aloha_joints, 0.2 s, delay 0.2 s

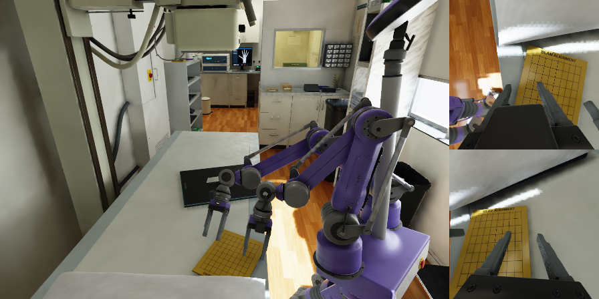R joints -50 49 114 35 71 118, 305 459 65, -31 60 -74, 94 29 -16, 56. L joints 36 -13 136 -16 77 100, 131 398 63, -11 34 -93, 75 65 15, 56. Torso joints 285. Camera -346 917 775, 71 -58 -39, -63 -77 -1
[0.623, -0.230, 2.380, -0.271, 1.352, 1.743, 0.70, -0.865, 0.862, 1.997, 0.606, 1.242, 2.052, 0.70, 0.285]

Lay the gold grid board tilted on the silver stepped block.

[0.637, -0.139, 2.486, -0.268, 1.349, 1.729, 0.70, -0.870, 0.887, 2.034, 0.605, 1.238, 2.057, 0.70, 0.285]
